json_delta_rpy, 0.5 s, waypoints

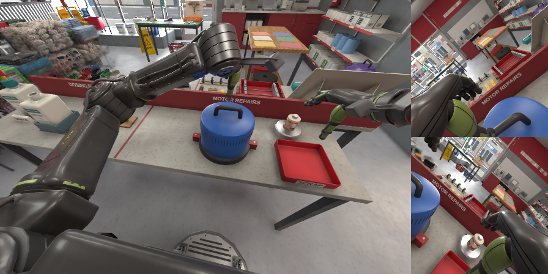R 482 -257 257, 30 7 -95, 93 21 30, 96, tips 15 -12 123, 21 106 124, 4 106 125, -13 107 122, -28 104 102. L 544 8 302, 34 -4 -94, -94 9 -34, 69, tips 15 -5 125, 21 -88 126, 4 -90 125, -12 -89 122, -27 -92 108. Base. Camera 100 13 529, 66 13 -74, 19 -98 0

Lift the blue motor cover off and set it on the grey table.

{"right": {"position": {"x": 0.1, "y": 0.6, "z": -0.1}, "rotation": {"roll": 0.0, "pitch": -0.2, "yaw": -0.2}, "thumb": {"thumb_x": -0.1, "thumb_y": 0.1, "thumb_z": 0.0}, "ring": {"ring_x": 0.0, "ring_y": -0.1, "ring_z": 0.0}}, "left": {"position": {"x": -2.0, "y": -0.4, "z": -10.0}, "rotation": {"roll": -0.1, "pitch": 0.0, "yaw": -0.2}, "grip": 0.39, "thumb": {"thumb_x": 0.0, "thumb_y": -16.4, "thumb_z": 0.0}, "index": {"index_x": 0.0, "index_y": 14.9, "index_z": -0.1}, "middle": {"middle_x": 0.0, "middle_y": 16.0, "middle_z": 0.0}, "ring": {"ring_x": 0.0, "ring_y": 16.0, "ring_z": 0.0}, "little": {"little_x": 0.1, "little_y": 16.5, "little_z": 0.8}}, "base": {"forward": 0.2, "left": -0.5, "turn_left": 0.0}}
